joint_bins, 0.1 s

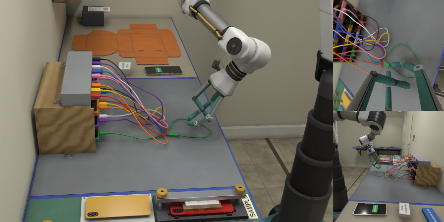R joints 82 36 -110 126 -137 99 133, 427 -184 913, 45 -36 -82, -65 50 -58, 46, tips 0 53 154, 15 8 199, -15 9 200. Torso joints 459. Base. Camera 1068 762 1596, -44 -74 -50, -87 48 5

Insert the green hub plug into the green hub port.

128 128 128 128 127 127 128 67 128 128 128 128 128 128 128 128 128 128 128 128 128
